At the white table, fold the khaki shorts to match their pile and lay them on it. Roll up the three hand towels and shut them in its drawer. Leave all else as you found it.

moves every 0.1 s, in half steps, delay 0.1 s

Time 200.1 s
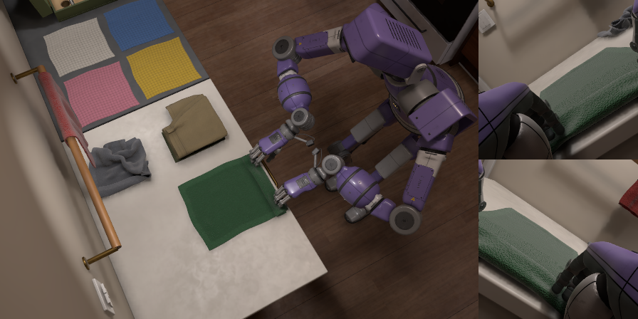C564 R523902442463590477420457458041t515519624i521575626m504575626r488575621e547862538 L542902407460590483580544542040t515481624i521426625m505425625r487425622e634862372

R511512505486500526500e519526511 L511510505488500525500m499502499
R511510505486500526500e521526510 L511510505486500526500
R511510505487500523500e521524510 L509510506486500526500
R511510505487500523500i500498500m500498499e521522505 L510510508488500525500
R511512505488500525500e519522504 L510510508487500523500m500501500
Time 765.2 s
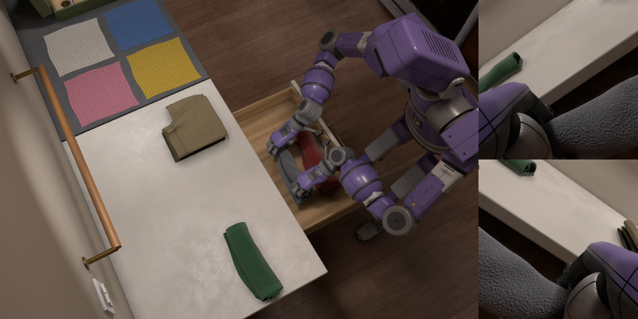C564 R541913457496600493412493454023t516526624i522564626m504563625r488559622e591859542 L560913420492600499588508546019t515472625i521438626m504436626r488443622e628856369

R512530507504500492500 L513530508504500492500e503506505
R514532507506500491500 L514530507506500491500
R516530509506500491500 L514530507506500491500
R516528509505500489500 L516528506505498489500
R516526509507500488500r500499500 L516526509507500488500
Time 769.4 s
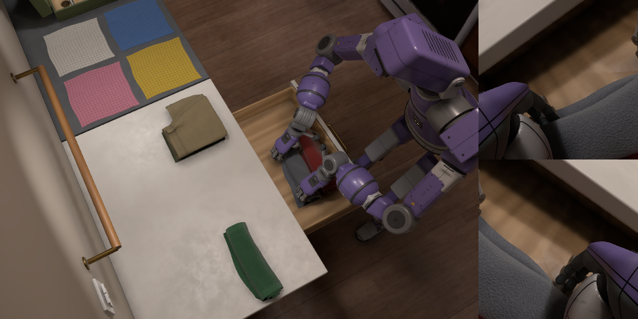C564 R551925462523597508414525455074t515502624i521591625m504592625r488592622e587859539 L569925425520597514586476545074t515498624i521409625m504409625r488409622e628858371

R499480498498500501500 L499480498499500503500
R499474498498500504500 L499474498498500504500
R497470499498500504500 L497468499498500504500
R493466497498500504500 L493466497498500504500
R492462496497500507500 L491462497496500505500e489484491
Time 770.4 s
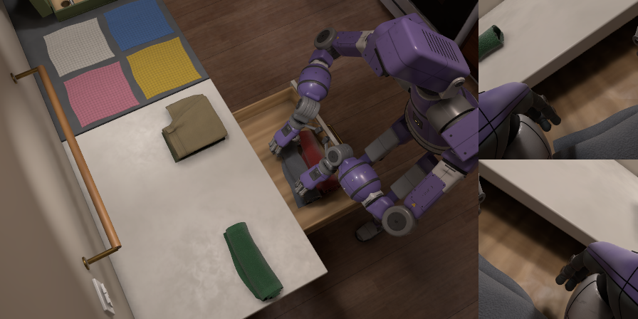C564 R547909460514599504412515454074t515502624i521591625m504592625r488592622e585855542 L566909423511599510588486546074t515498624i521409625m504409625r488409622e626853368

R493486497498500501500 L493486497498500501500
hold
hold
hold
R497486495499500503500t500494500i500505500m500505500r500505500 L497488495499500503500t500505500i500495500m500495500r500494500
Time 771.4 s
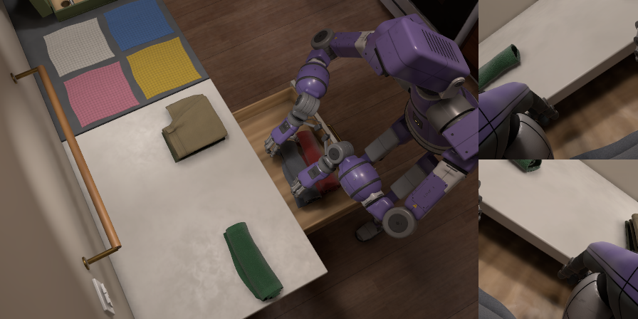C564 R542898455510600501412509454096t515489623i521603625m504605626r488605622e580854537 L561897418506600507588492546096t515510624i521396625m504395625r487395622e624847363

R475462456498500504500 L477462458498498504500e502476477
R474468450498500504500 L477466451e507474474
R477472443499498503500 L477472443499500503500e511474473
R476472439499498503500 L476472439
R477476436 L477476436498498501500
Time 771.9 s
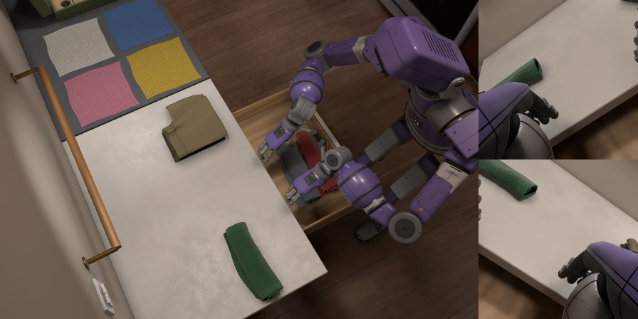C564 R534888440507600500412506453096t515488623i521603625m504605626r488606622e573857523 L554887404503600506588495547096t515511623i521397625m504395625r488394622e626840356

R476478432 L477478433
R474482433499498503500 L478482435499498503500
R474486433 L479486432
R475490435 L477490433
R475494437498500501500e483490442 L475494437498498501500
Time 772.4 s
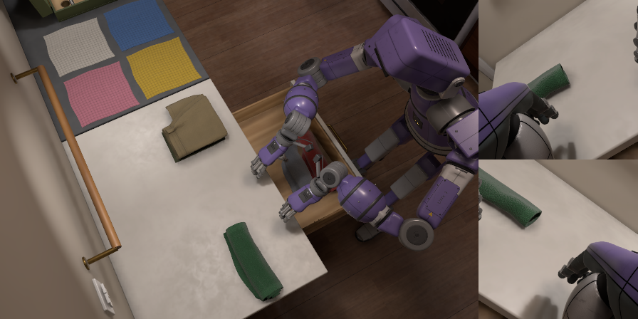C564 R528883422506600500413505452096t515488623i521603625m504605626r488606622e567857503 L548883386502600505587496549096t515511623i521397625m504395625r488394622e630835351

R474496436497498502500 L475496437e507482486
R474496436 L476496439
R474496436 L477494436499498503500
R475498437499498503500 L477498436
R474498436 L475498437
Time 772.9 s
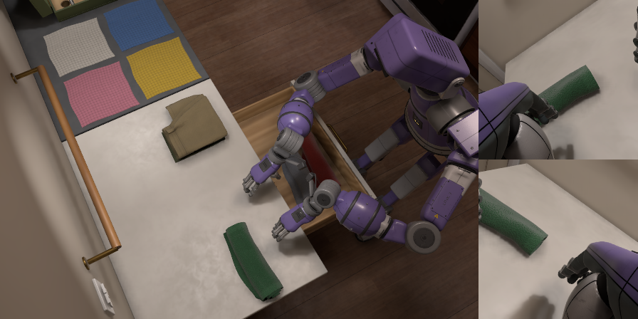C564 R520882405505600499413503450096t515488623i521603625m504605626r488606622e563853487 L541882369500600504587497550096t515511623i521397625m504395625r488394622e632832348

R472498437 L476498439498498501500
R477498443498498501500 L478498445
R483500456 L483498456
R486500468 L486498468
R490500478 L492500477
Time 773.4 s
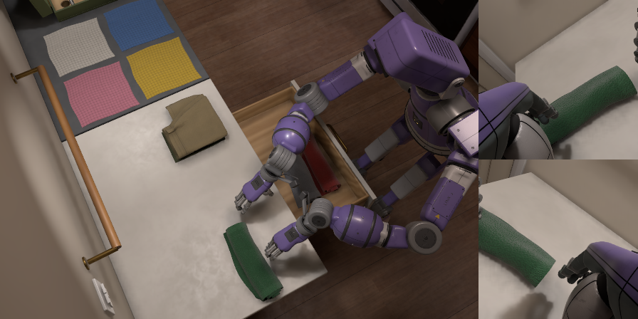C564 R515882392504600499414503449096t515488623i521603625m504606626r488606622e563847473 L536881356500600504586498551096t515511623i521397625m504395625r488394622e631830348

R495500489
L499500496
L500500500
hold
hold
B506505500
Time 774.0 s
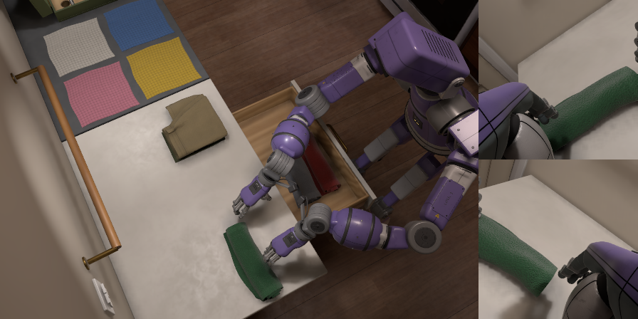C564 R514882390504600498414502449096t515488623i521603625m504605626r488606622e563847471 L535881354500600504586498551096t515511623i521397625m504395625r488394622e630830348

B515513500
B524521499
R497504492 B530526499
B532528499
B529525499
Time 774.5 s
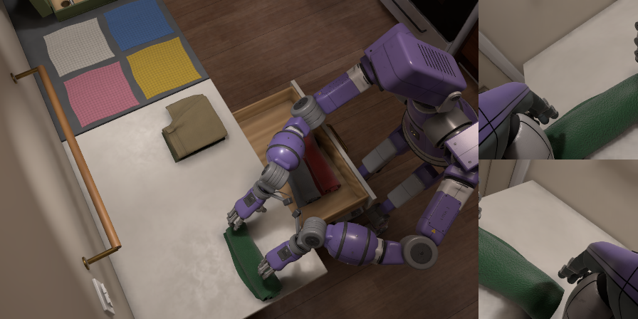C564 R507882372504600498414502449096t515488623i521603625m504605626r488606622e557847456 L528882337500600504586498551096t515511623i521397625m504395625r488394622e624830333

B521518500
B510509500
hold
hold
hold
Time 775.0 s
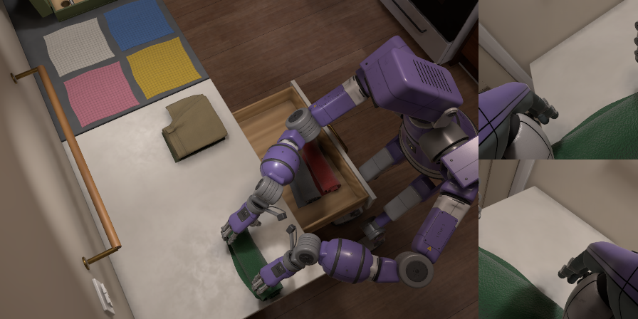C564 R505882368504600498414502450096t515488623i521603625m504605626r488606622e555847449 L526881333500600504586498550096t515511623i521397625m504395625r488394622e621830326

hold
hold
hold
hold
R498506497 L496506498
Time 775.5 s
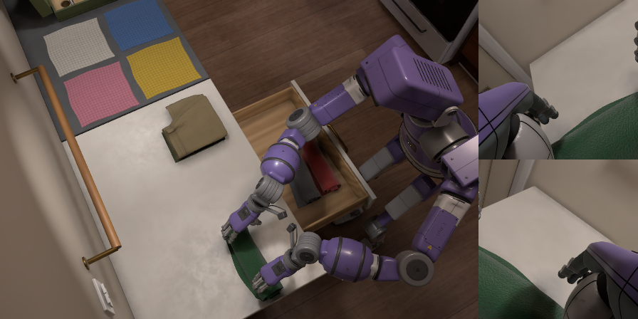C564 R505882368504600498414502450096t515488623i521603625m504605626r488606622e555847449 L526881332500600504586498550096t515511623i521397625m504395625r488394622e621830326

R493514493 L493516493502500499500
R491520489502500499500 L491524489
R491526489 L489528491501500497500
R492532491501498497500 L490534492501498497500
R493536493 L494538494
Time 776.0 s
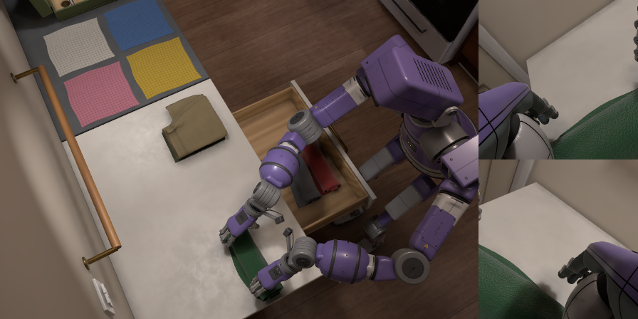C564 R503889366506600499414504449096t515488623i521603625m504605626r488606622e556846446 L524889330502600505586496551096t515511623i521397625m504395625r488394622e619832328

R494536494 L497540495502500499500
R498538497 L498540497
R499536498502502499500 L499534498
R500530500 L498528501
R500522500500500500500 L498522501
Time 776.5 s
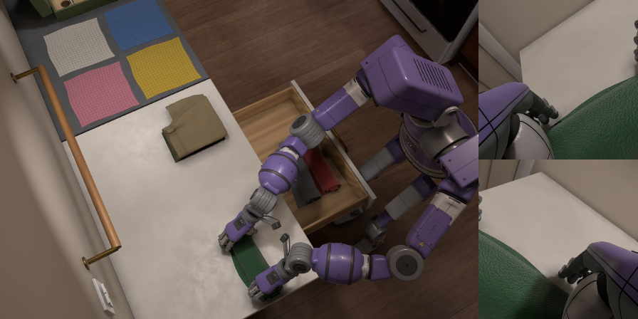C564 R502897365506600500414505449096t515488623i521603625m504605626r488606622e558847443 L523897330502600506586495551096t515511623i521397625m504395625r488394622e618836331

R500516500 L499516498
R500508500
hold
L500500500
hold
Rt500502501i500498501m500498500r500497500 Lt500494501i500502500m500504500r500502500
Rt500507501i500492500m500492500r500492500 Lt500488501i500507500m500509500r500507500
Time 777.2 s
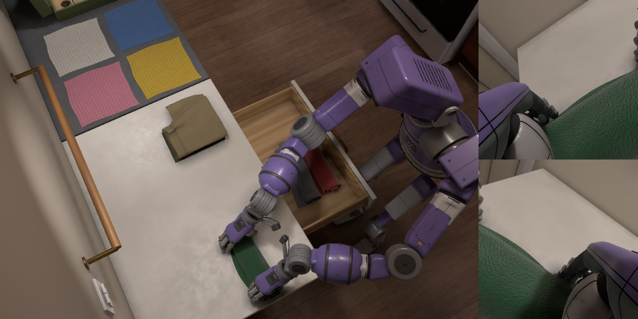C564 R502899365506600500414505449096t515489623i521603625m504605625r488605622e558848443 L523899329502600506586495551096t515510624i521398625m504396625r488395622e617837332

Rt500511501i500489500m500489500r500488500 Lt500485501i500510500m500513501r500511499
Rt500513501i500490500m500489500r500488500 Lt500488500i500508499m500513500r500510499
Ri500490500m500488500r500488500 Lt500489500i500509499m500512500r500511500
Ri500488500m500488500r500488500 Lt500488500i500512500m500512500r500513500
Rt500503498i500490500m500488500r500488500 Lt500487500i500513500m500512500r500513500
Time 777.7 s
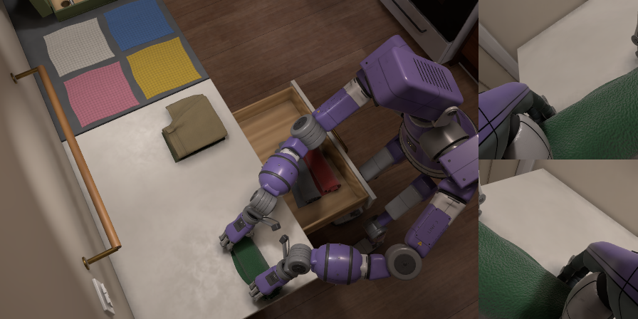C564 R502899365506600500414505449070t515504626i521587626m504589626r488588622e558848443 L523899329502600506586495551064t515492625i521411625m504413625r488410622e617837332

Rt500507499i500489500m500488500r500488500 Lt500489500i500512500m500512500r500512500
Rt500510500i500488500m500488500r500488500 Lt500491500i500512500m500512500r500512500
Rt500511500i500490500m500489500r500495500 Lt500501500i500501500m500501500r500507500
Rt500511500m500494500r500495500 Lt501495499i500504500m500501500r500507500
Rt500511500m500496500r500497500 Lt501489498i500506499m500503499r500505500
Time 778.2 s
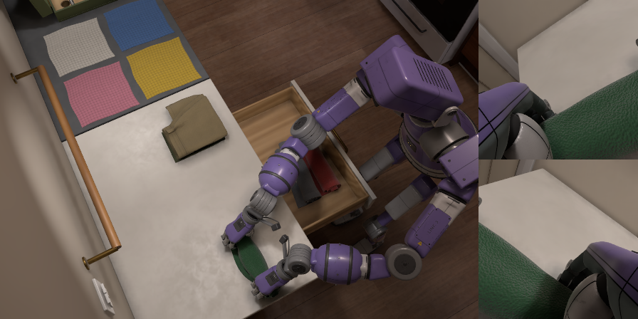C564 R502899365506600500414505449041t515514625i521571626m504571626r488572622e558848443 L523899329502600506586495551041t515481625i521425626m504426625r488427622e617837332

Rt500501499i500496499r500494500 Lt501487498i500508499
Rt501505499i500492499m500495499r500490500 Li500507499m500504499r500503500
Rt501509498i500490498m500494498r500491500 Lt500492498i500506499m500504499r500504500
Rt501511499i500492499 Lt500492498i500506499
Rt500509499i500494499m500496500r500496500 Lm500504500r500503500
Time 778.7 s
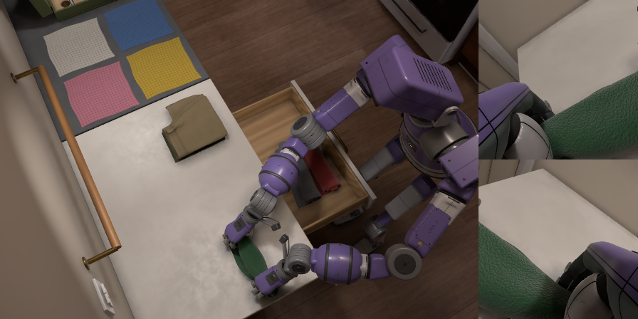C564 R502899365506600500414505449024t516524623i521562624m504564624r488561622e558848443 L523899330502600506586495551024t517471623i521432625m504431624r488433622e617837332

Rr500497500 Lr500503500
Rt500503499m500497500r500496500 Lt499495499i500504499m500503500
Rt500502500i500497500r500496499 Lt499497500r500503500
Rt500501500m500498500 Lt499499501i500502500
Rt499501500i500498500 Lt499501501m500501500
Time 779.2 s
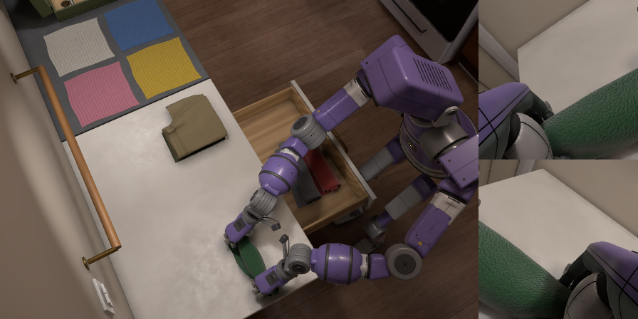C564 R502899365506600500414505449021t516524624i521560625m504561624r487558622e558847443 L523899330502600506586495551020t517469623i521433624m504433625r487435622e617837332

Ri500498500r500497500 Lt499501500i500501500r500502499
Lt499501500r500503499
Rt499502500 Li500501500
Lt499500500
Lt499500500
Rm500499500r500498499
Lt499500500i500501500
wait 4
Lt499500500
hold
hold
hold
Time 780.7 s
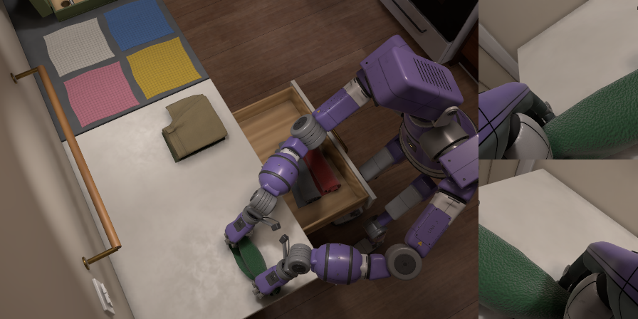C564 R502899365506600500414505449022t516523624i521559625m504560625r487555622e558847443 L523899329502600506586495551026t516474624i521433625m504434625r487438622e617837332

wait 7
R500488500 L503488501
R504474502498500501500 L504474502498500501500
R506462506498500504500 L506460506
R509456511498500504500i500498500r500499500 L507454510498500504500e511480481
R510454515498500504500 L510456515498500504500e515480480
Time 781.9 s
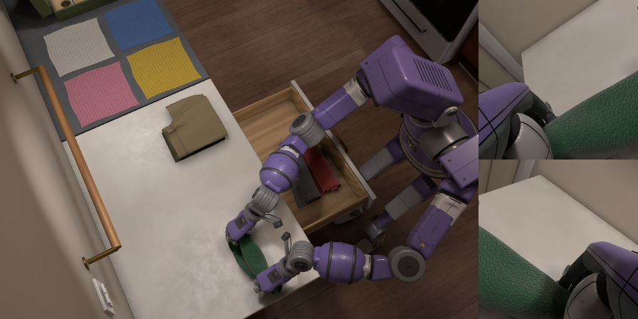C564 R503892366504600498414503449021t515523624i521559626m504560625r487554621e557848446 L524892331501600504586497551025t516474624i521433625m504434625r487438621e619834329

R513464520498500504500 L516464520498500504500
R518470531498500504500m500499500r500499500 L518468531498500504500
R523476542498500504500e495516554 L522476540498502504500
R526478550498502504500e495518561 L525480551498502504500
R528484556498502504500i500498499e501520562 L525482555498502504500
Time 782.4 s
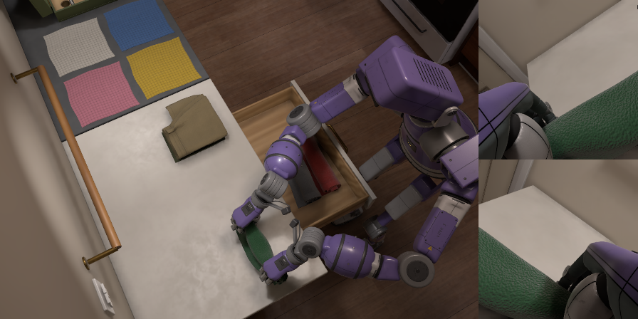C564 R509883377499600496413497450021t515523624i521559626m504559625r487553622e556852459 L530883341496600501586503550025t516474624i521433625m504434625r487439621e624833325

R527488559 L525488558498502504500
R525488558498500501500 L523490557
R525496558498502504500 L523496557499502503500
R523500557 L521498556
R522500555499500503500 L520500554499500503500
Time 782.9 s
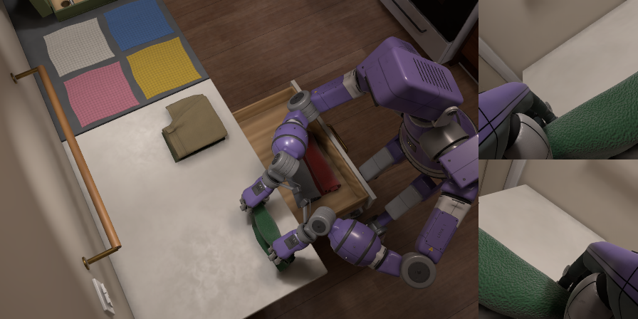C564 R516882391496600494413494451020t515523624i521559625m504559625r487553622e558857476 L536882355493600500587506549025t516474624i521433625m504434625r487439621e625836326

R520500554498500501500 L520500554498500504500
R520502554498502501500 L520502554e489508509
R521502556 L519502557498502501500
R521500556499500503500 L518500555498502501500
R520500554499500503500e512492562 L518500555498502501500
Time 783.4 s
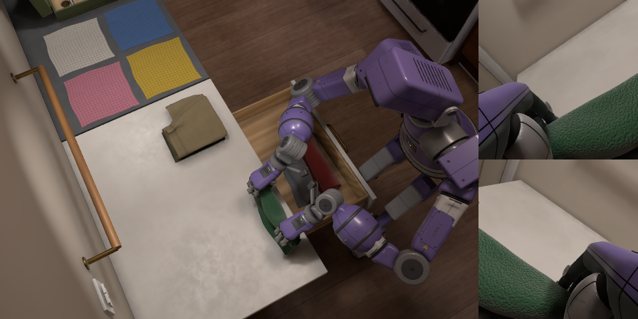C564 R521882405494600492413491452020t515523624i521559625m504559625r487553622e562859491 L541882369490600499587509548025t516474624i521433625m504434625r487439621e622839329

R519502557 L519502557
R518502555498502501500 L518502555498502501500
R518502555 L517502554499502503500
R516500557499502503500 L517500554499500503500
R515502555499500503500 L515500555499500503500e477510527
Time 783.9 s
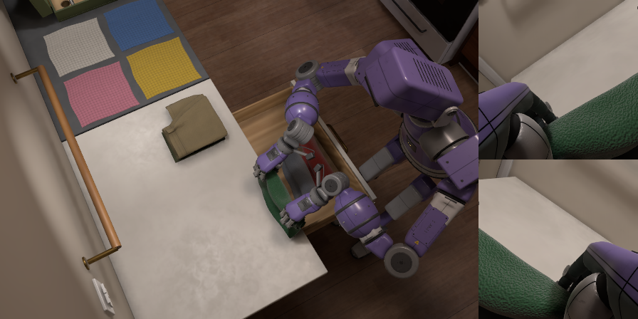C564 R526882422491599491413488453020t515523624i521559625m504559625r487553622e567856508 L546882386488599498587512547025t516474624i521433625m504434625r487439621e618844336

R517502554498500504500 L515502555497500502500
R518502555 L515502555497502502500
R517504554498502504500 L517506554498502504500
R516510557498502504500 L517510554
R517516558498502504500 L517516558498500504500
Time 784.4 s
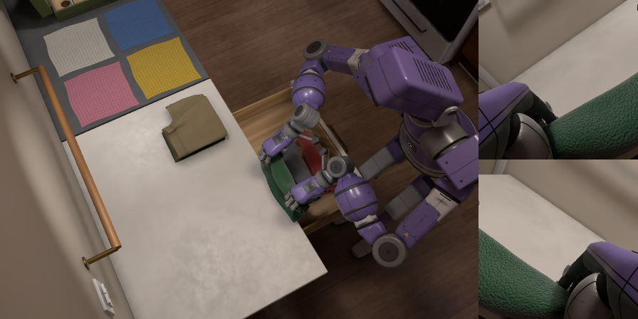C564 R531884437488599489413484454020t515523624i521559625m504559625r487553622e575846526 L550883401485599496587515546025t516474624i521433625m504434625r487439621e612848345

R516522559496500505500 L516522559497500507500
R516528557497500507500e525436555 L513528556497502507500e485520542
R513534549497500507500 L513534549496502505500e488518539
R510536539497500507500 L510534539497500507500e495520535
R507540532497500507500 L507540532497500507500e501520531
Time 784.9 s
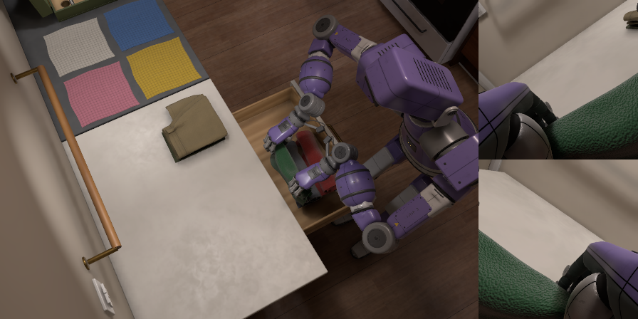C564 R534892450482597486414477454020t515523624i521559625m504559625r487553622e582832539 L553892414479597493586522545025t516474624i521433625m504434625r487439621e609854356

R507544524496500505500 L505544526497500507500e504520524
R505544518498502504500 L504544517497500507500
R503542512498502504500 L502540511498500504500
R502532506498500504500 L502532506498500504500
R499524503 L502524503
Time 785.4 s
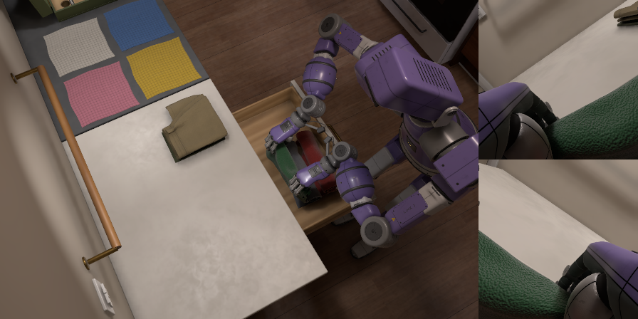C564 R535902454478596484415473456020t515523624i521559625m504559625r487553622e588836540 L554901417475596491585527545025t516474624i521433625m504434625r487439621e611859361

R498512501499500503500 L500512500
hold
hold
L500500500
hold
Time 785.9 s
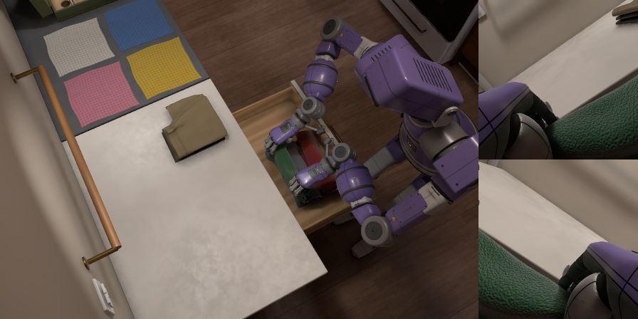C564 R535903454477596484415472456020t515523624i521559625m504559625r487553622e589837540 L554903417474596490585527545025t516474624i521433625m504434625r487439621e611859361

hold
hold
hold
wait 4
R499500498498500501500 L499500498499500503500
R497500499498500504500 L496500498498500504500
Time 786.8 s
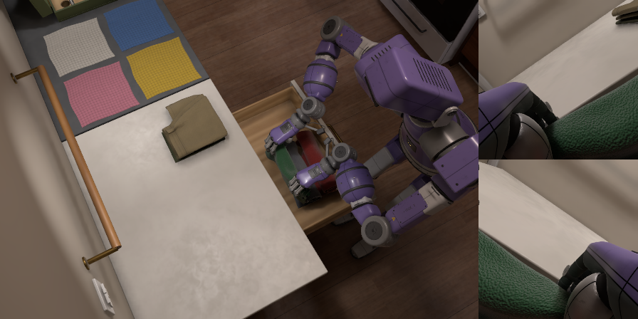C564 R535903453477596484415472456020t515523624i521559625m504559625r487553622e589838540 L554903417473596490585528545025t516474624i521433625m504434625r487439621e611859361

R496502498497500507500 L496502498496500505500
R495502496496500508500 L493502497496500508500
R492504496496500508500 L493504497495500511500
R491506497495500511500 L493506497495500511500
R492508496495500511500 L493508497494500509500
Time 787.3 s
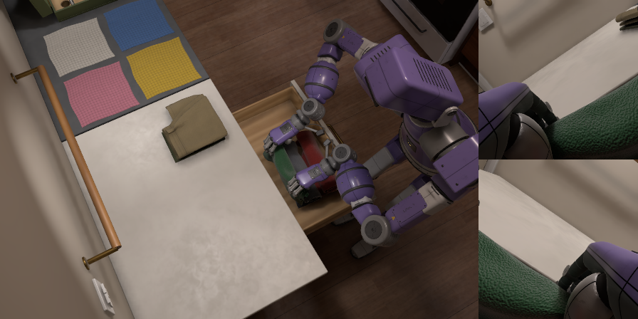C564 R533904452469593480418463457020t515523624i521559625m504559625r487553622e593842539 L552904416466593486582537543025t516474624i521433625m504434625r487439621e611860362

R495508496495500511500 L495508496494500509500e497498502
R493510497495500511500 L493510497495500511500e497498502
R493512497493500512500 L492512496495500511500
R492516496493500512500 L492516496493500512500
R493520497493500512500 L494520494493500512500
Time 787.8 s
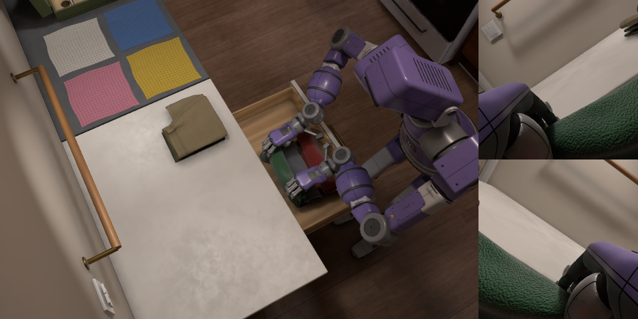C564 R530907451459588475422452459020t515523624i521559625m504559625r487553622e601850536 L549907415457588481578547541025t516474624i521433625m504434625r487439621e611860363

R495522496494500509500 L496522498495500511500
R498522497497500507500e523524484 L497522499497500507500
R497520499498500504500 L497522499
R500522500 L499522498
R500524500 L500522500
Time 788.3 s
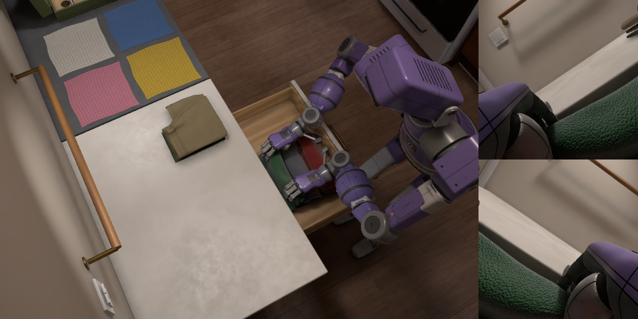C564 R530913451456586473424448460020t515523624i521559625m504559625r487553622e607857532 L549913414453586479576551540025t516474624i521433625m504434625r487439621e613862366

R500520500 L501520502
R501518502502500496500 L503518501501500497500
R505516504503500493500 L504518502504500495500
R507514503504500492500 L507514503504500492500
R507512503504500492500 L507510503504500492500
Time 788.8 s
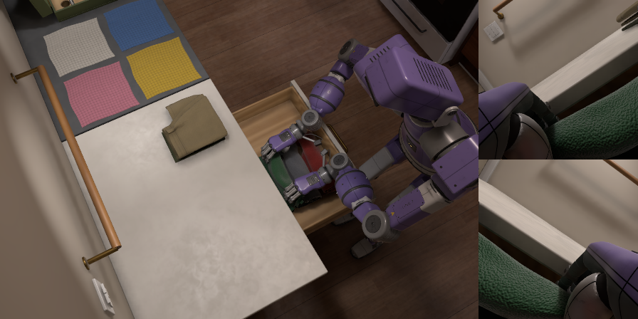C564 R531918451460588475422453459020t515523624i521558625m504559625r487553622e607858531 L550918415457588481578547541025t516474624i521433625m504434625r487439621e614864367

R505506504504500492500 L505506504504500492500e495496496
R504504502 L504504502
R501502502 L503502501501500497500
R503500501501500497500
L500500500
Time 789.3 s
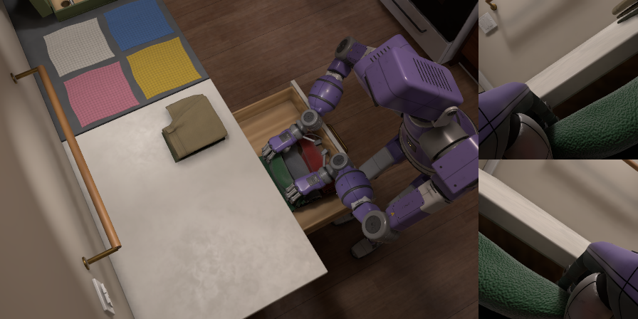C564 R532919452463590476420456458020t515523624i521558625m504559625r487553622e604856533 L551919415460590482579544542025t516474624i521433625m504434625r487439621e614864366

R500500500500500500500
hold
hold
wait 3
R503502501502500499500 L501502502501500497500
R504504502502500496500 L504504502502500496500
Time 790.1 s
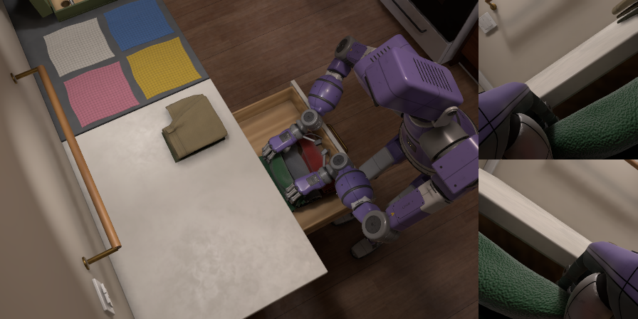C564 R532919452463590477420457458020t515523624i521558625m504559625r487553622e604856533 L551919415460590483580543542025t516474624i521433625m504434625r487439621e614864366

R504506502503500493500 L507506503506500494500
R505506504504500492500 L507508503506500491500
R507508503505500489500 L507508503505500489500
R507510503507500488500 L507510503505500489500
R504510502507500488500 L504510502505500489500
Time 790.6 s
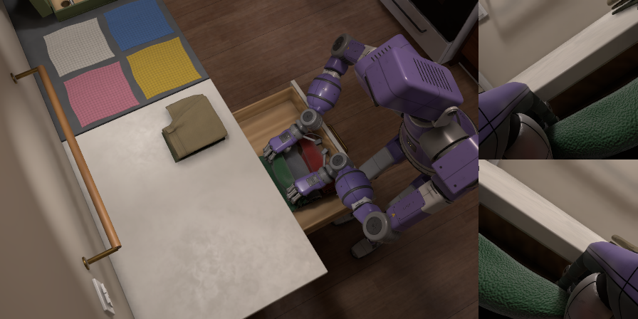C564 R534922453472594481417466456020t515523624i521558625m504559625r487553622e599853534 L553922417469594487583534544025t516474624i521433625m504434625r487439621e615864366

R501508502505500489500 L501510502505500489500
R500510500507500488500 L500508500507500488500
R500510500507500488500 L500508500507500488500
R500510500505500489500 L499508498505500489500
R498508501505500489500 L499510498505500489500
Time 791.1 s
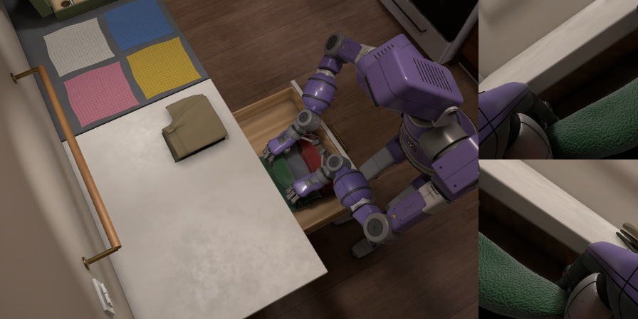C564 R534924453480597486414476455020t515523624i521558625m504559625r487553622e593851533 L553924417478597492586524545025t516474624i521433625m504434625r487439621e615864365

R497508499507500488500 L499510498505500489500
R497508499507500488500 L497508499505500489500e494492494
R496510498507500488500 L496510498507500488500
R493510497505500489500 L493510497508500490500
R493508497503500491500 L494508494506500491500
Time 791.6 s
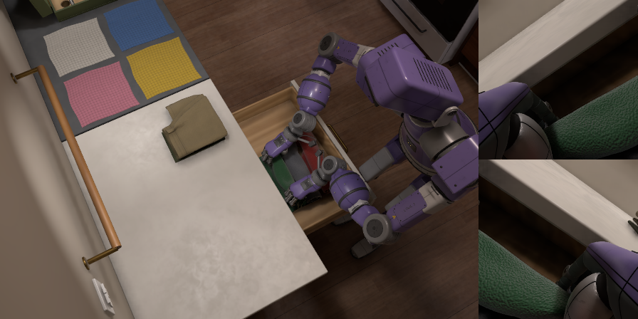C564 R534927453491599491412488454020t515523624i521558625m504559625r487553622e587850531 L553927417487599497588512546025t516474624i521433625m504434625r487439621e614863364

R495506496504500492500 L492506496504500492500
R495504496504500495500 L493504497503500493500
R495504496502500496500 L497504499
hold
hold
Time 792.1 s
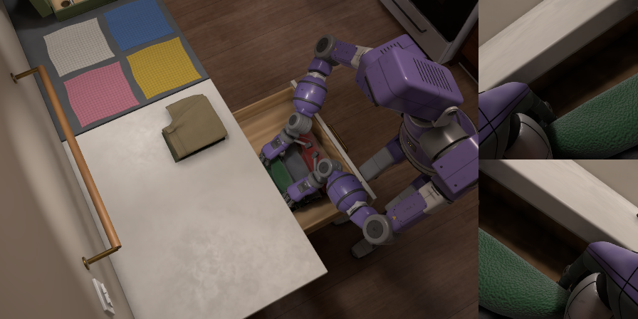C564 R532928452495600494412493454020t515523624i521558625m504559625r487553622e584850530 L552928416492600500588507546025t516474624i521433625m504434625r487439621e614862364

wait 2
Ri500499500 Li500499500
Rt500497500i500507501m500507501r500509502 Lt499505501i500494501m500494501r500493501
Rt500487501i500522502m500521502r500522502 L499502498t499516501i500484501m500483501r500480502
Rt500480500i500527501m500526501r500532501 Lt500522500i500478500m500481501r500474501
Rt500483500i500525499r501524499 Lt500518499i500482499m500481499r500482500
Rm500514498 Lm500489499r500487498
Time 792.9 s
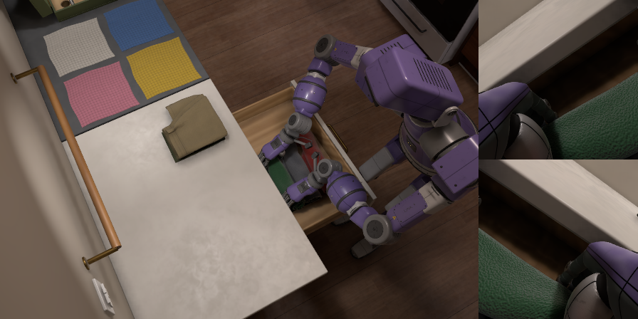C564 R533928452495600494412493454057t515509625i521581627m504581627r487579624e584850530 L552928416492600500588507546060t515491625i521415626m504417626r487417623e614862363

Rr500509498 Lt500504500
Lr500496499
hold
hold
hold
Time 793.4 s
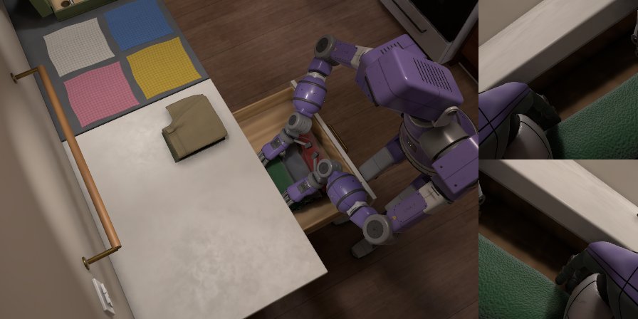C564 R533928452495600494412493454074t515502625i521591626m503591625r487592621e584850530 L552928416492600500588507546073t515497625i521409625m504409625r487408621e614862363

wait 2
R500502500498500501500 L501500502498500501500
hold
R501500502499500503500 L501500502499500503500
R501498502498500504500 L500498500499500503500
R502498499498500504500 L500498500498500504500
R502498499
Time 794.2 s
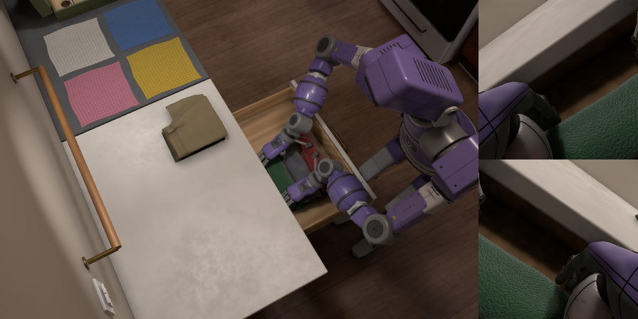C564 R533928452493599492412490454074t515502625i521591626m503591625r487592621e586850530 L552928416489599498588510546074t515497625i521409625m504409625r487408621e614863364

R501498502499500503500 L503500501498500504500
R501498502498500504500 L503498501
R503498501498500504500 L504498502498500504500
R503498501498500504500 L501498502498500504500
R503498501498500504500 L502498503498500504500
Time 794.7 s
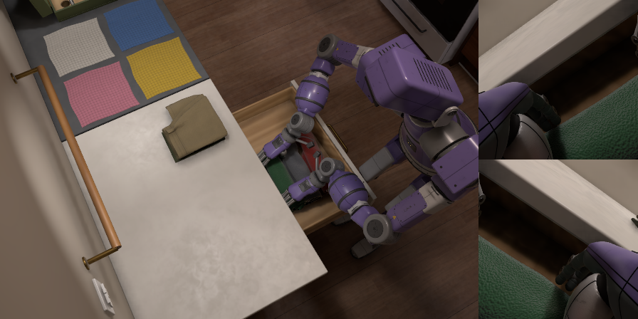C564 R533927453490599491412486454074t515502625i521591626m503591625r487592621e587851531 L552927416486599496588514546074t515497625i521409625m504409625r487408621e614863364

R503496501496500505500 L503496501498500504500
R504496502497500507500 L504496502499500506500
R504496502497500507500e505496504 L504496502497500507500
R504496502498500504500e503496505 L504496502496500505500
R504494502496500505500 L504494502496500505500
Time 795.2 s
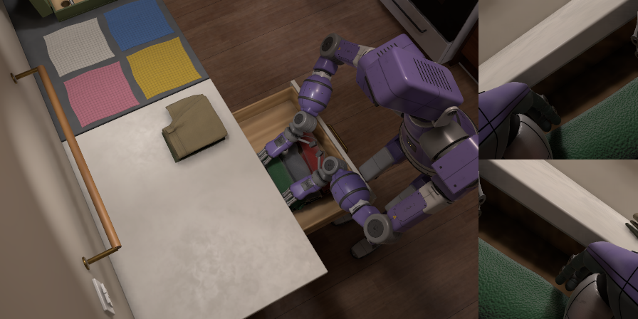C564 R534926453485598488413481455074t515502625i521591626m503591625r487592621e590850532 L553926417482598495587519546074t515497625i521409625m504409625r487408621e615864365

R504492502497500507500 L504492502497500507500
R504488502497500507500 L504488502497500507500
R506484501497500507500 L506484501496500505500e494494499
R507480503496500505500 L507480503496500505500
R506476506496500505500 L505474504497500507500
